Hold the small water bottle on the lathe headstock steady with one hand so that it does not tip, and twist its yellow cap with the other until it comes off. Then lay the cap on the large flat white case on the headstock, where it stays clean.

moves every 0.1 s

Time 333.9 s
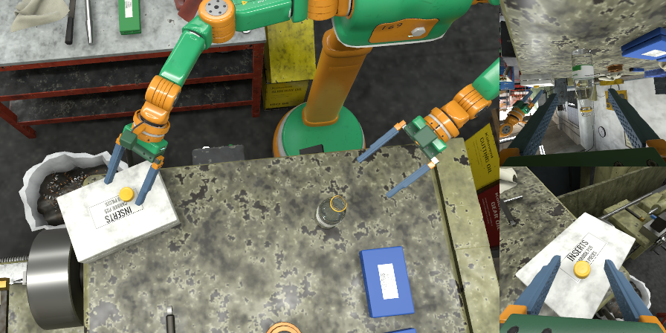C574 R435743309457564437418500557080e486713392 L562738314424538448557501418080e634679373

R517481510498493500500
R525482510498487500500
R534484509497483500500
R542485509496481500500
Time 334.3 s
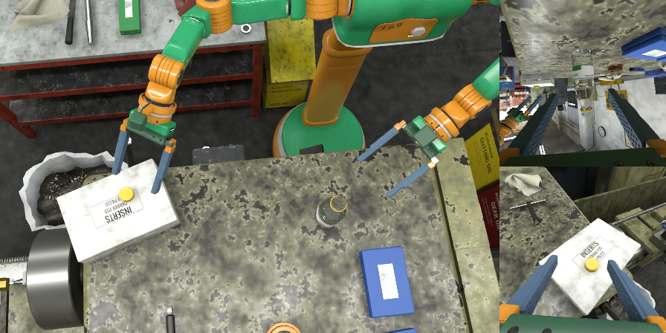C574 R444735313468562429410502543080e484716399 L562738314424538448557501418080e634679373

R548487508496480500500
R554489507496480500500
R558492506497480500500e501512512
R560494505497480500500
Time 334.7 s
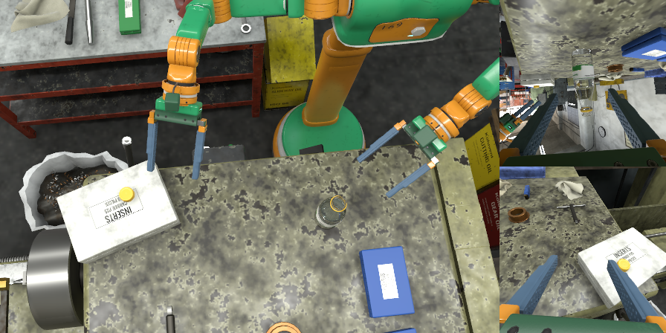C574 R465731315488558419401502517080e484721407 L562738314424538448557501418080e634679372

R561495504497480499500
R561497504497480499500
R562499503497480499500
R562500502497480499500e500502500
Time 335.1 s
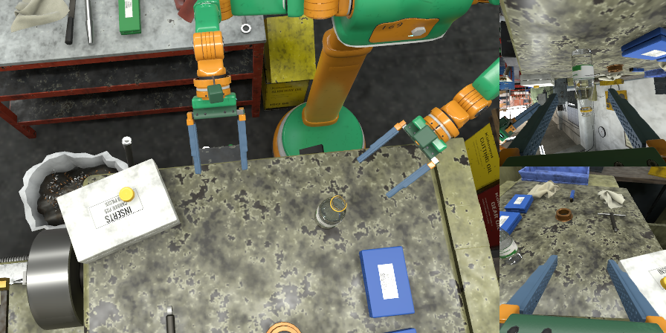C574 R486729315507554416400502493080e485723410 L562738314424538448557501418080e634679372

R561502501497480499500e500502496
R560504499497480499500e500500494
R558506498496480498500e500496491
R554507497496479498500e499494489
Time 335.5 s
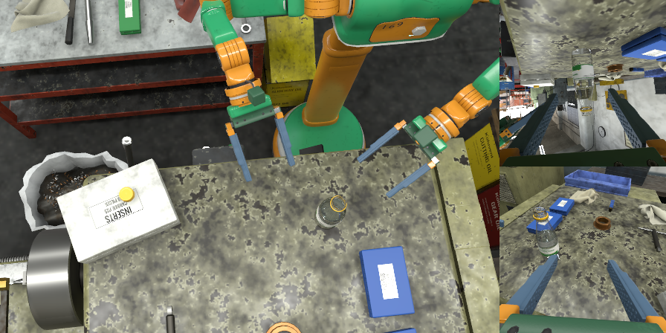C574 R513731314532549419407501463080e485723408 L562738314424538448557501418080e634679372

R548509496497480499500
R539510494497484499500
R530511493498489499500
R522511493
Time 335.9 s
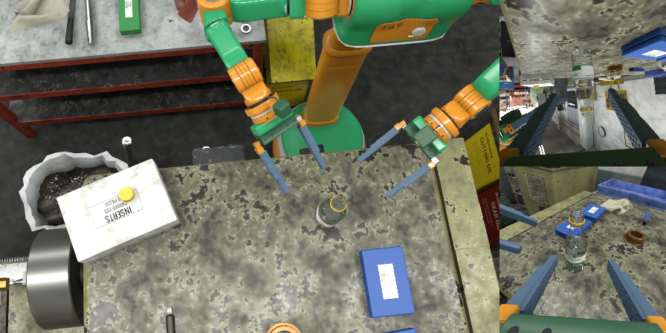C574 R530735311550546427418500443080e484719402 L562738314424538447557501418080e634679373

R515509493
R509505497
hold
hold
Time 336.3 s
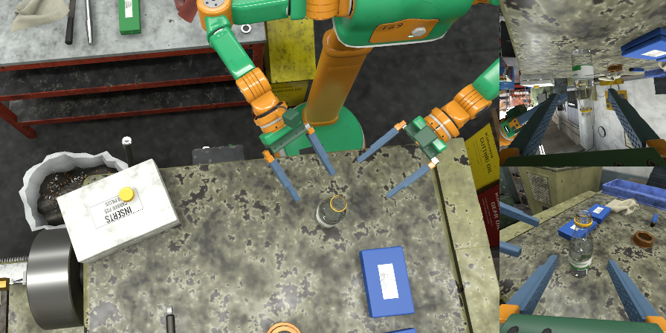C574 R533737309551546427418500442080e484718399 L562738314424538448557501418080e634679373

hold
hold
hold
R500500500
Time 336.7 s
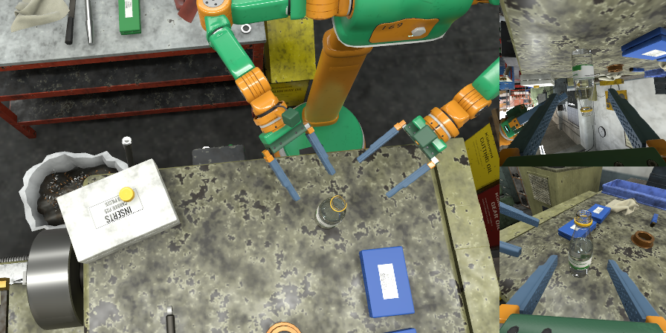C574 R533737309551546427418500442080e484718399 L562738314424538448557501418080e634679373

hold
hold
hold
R506503497500500500496
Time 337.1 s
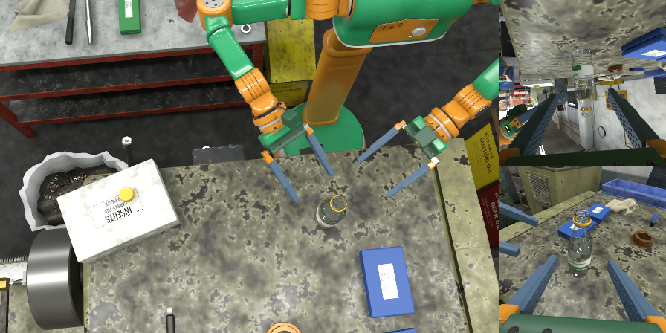C574 R533737309551546427418500442080e484718399 L562738314424538448557501418080e634679373

R512507491
R517511485500500500495
R519514481
R519515479
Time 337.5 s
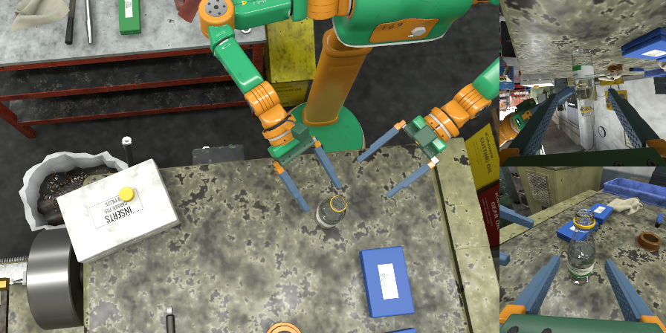C574 R538742302552546428418501442072e486714392 L562738314424538447557501418080e634679373

R518514480
R516512483
R513509487
R509506491
